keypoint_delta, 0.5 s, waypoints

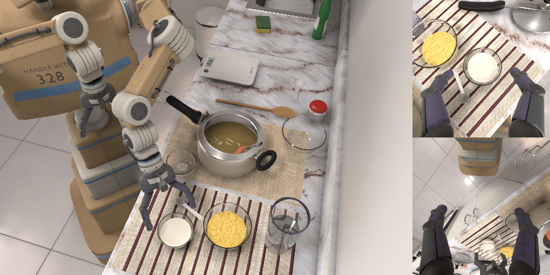R -282 735 619, 0 100 0, 88 0 48, 126, tips 0 -74 146, 0 74 147. L -93 826 381, 28 83 -49, -87 0 -49, 110, tips 0 64 146, 0 -63 147. Camera 919, 0 79 61, 100 0 0

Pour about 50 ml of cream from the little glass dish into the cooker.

R500500500500500500500500500 L506540484497500498504500502t500500500i500500499
